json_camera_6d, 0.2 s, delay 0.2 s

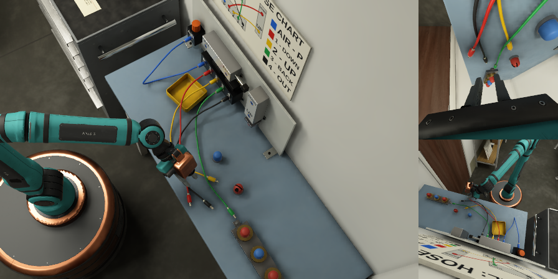R -66 139 1559, 56 71 43, 65 -70 30, 26. Camera 1600, 2 -39 -92
{"arm": {"position": [-0.066, 0.139, 1.559], "rotation": [-0.509, -0.110, 0.854, 0.651, -0.698, 0.298], "gripper": 0.026}}

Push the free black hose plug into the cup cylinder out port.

{"arm": {"position": [-0.053, 0.158, 1.571], "rotation": [-0.509, -0.111, 0.853, 0.652, -0.697, 0.299], "gripper": 0.026}}
